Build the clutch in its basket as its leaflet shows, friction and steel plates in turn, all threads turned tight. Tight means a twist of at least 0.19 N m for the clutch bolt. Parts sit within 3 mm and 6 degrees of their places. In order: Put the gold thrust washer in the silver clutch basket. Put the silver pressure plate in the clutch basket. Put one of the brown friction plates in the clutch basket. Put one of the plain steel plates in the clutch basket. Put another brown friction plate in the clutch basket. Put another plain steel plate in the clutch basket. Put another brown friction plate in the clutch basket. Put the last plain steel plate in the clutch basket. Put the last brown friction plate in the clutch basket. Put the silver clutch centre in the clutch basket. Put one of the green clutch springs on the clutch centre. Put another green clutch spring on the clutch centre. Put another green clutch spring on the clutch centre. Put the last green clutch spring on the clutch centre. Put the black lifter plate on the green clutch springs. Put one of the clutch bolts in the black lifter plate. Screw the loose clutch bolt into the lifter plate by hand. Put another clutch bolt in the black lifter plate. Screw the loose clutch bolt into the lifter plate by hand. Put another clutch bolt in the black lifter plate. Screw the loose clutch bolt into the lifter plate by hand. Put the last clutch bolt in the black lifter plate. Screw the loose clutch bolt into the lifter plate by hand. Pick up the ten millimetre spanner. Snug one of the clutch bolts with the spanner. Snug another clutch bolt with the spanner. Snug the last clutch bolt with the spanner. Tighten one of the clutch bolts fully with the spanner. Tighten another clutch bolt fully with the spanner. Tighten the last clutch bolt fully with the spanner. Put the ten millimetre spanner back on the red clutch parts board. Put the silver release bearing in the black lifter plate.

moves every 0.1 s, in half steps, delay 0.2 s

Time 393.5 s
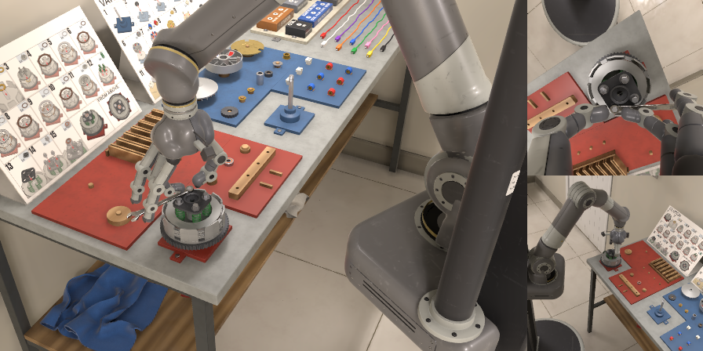C538 R462689479502600502415503447017t500479659i530598674m500519661r470598674e538561462

R503492500517500473500t500502499i500516489r500515490
R503496502518500471500i500511492r500511491
R502498504517500476500r500508493
R498500506513500482500i500504497r500505495
R492500514507504490500
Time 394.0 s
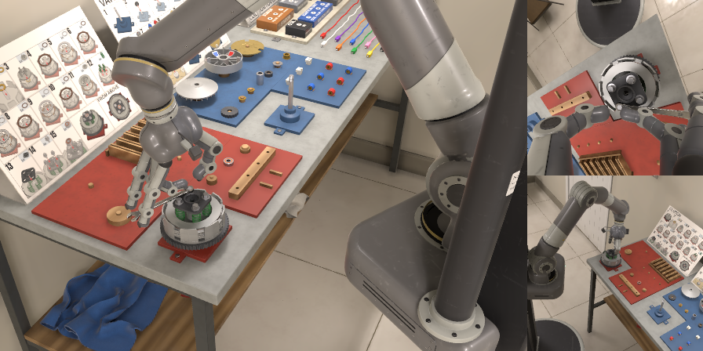C538 R463686479524596515420528447014t500480658i530621660m500518660r470619662e528565459

R488500524503512495500
R494500518501532498500
R504502508500556500500i500502498
R510500507502570501500i500502498
R510500507500576500500i500502498
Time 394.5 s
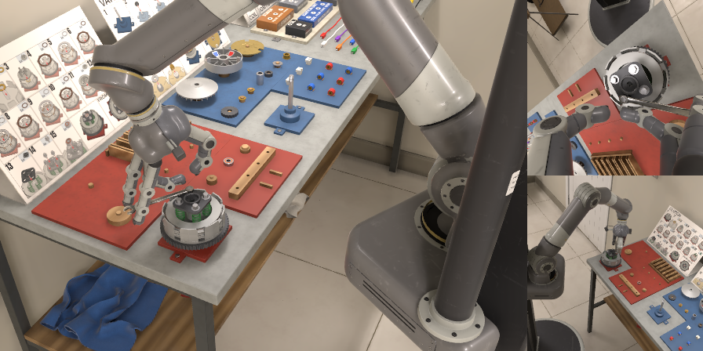C538 R462686483535592517417538459014t500480658i530624657m500518660r470624657e521570460

R511500505500580500500i500501499
R512500504501582498500
R512500504501582498500i500502498
R512500504500582500500
R515500503500584500500
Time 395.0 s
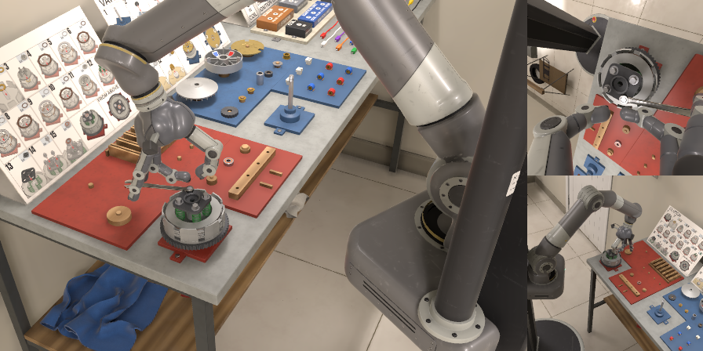C538 R465686482538592491410538521014t500480658i530624658m500518660r470624657e521573464

R514500500501584498500
R513500499501584498500i500502498
R514500498500586500500
R514500498500588500500
R514500498501588498500
